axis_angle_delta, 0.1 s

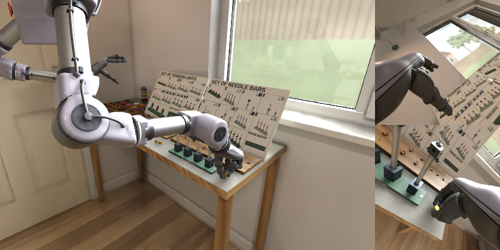R 392 -412 20, 0 0 -100, 98 17 0, 10, tips 15 36 124, 22 60 125, 5 60 125, -11 40 62, -27 38 56. L 289 257 299, 92 -15 -37, -34 20 -92, 96, tips 15 12 123, 26 -105 124, 5 -106 125, -16 -106 122, -40 -102 103. Base. Camera -75 -851 434, 54 76 -35, 82 -57 1

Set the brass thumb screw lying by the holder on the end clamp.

right position: 0.0 0.0 0.0; gripper: 0.0; thumb: 0.1 0.5 -0.1; index: 0.0 -0.2 0.0; middle: 0.0 -0.3 -0.1; ring: 0.0 0.0 -0.3; little: 0.0 0.0 -0.1
left rotation: -0.12 0.98 0.17 0.1; thumb: 0.0 0.0 0.0; index: 0.0 0.0 0.0; middle: 0.0 0.0 0.0
